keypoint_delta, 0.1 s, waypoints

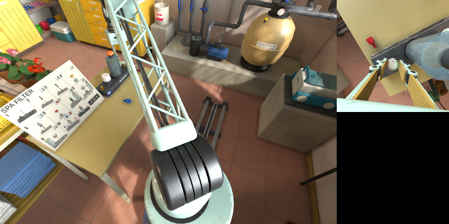R -353 727 1086, 0 100 0, -85 0 -52, 43. Base. Camera 1623, 0 78 62, 100 0 0

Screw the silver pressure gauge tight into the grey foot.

R500500500508499507493499493 B500499500
